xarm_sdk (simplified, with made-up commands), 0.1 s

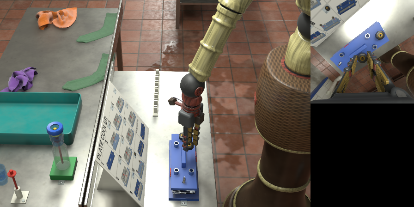R 472 315 995, 0 -1 -100, -49 -87 1, 33. Base. Camera 467 1456 2160, 9 -76 -65, -99 -10 -1
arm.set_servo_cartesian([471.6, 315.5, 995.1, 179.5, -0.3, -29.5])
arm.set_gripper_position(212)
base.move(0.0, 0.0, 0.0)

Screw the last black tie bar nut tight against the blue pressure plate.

arm.set_servo_cartesian([474.6, 351.2, 1000.3, 179.8, -0.1, -6.0])
arm.set_gripper_position(143)
base.move(-0.1, 0.1, 0.0)
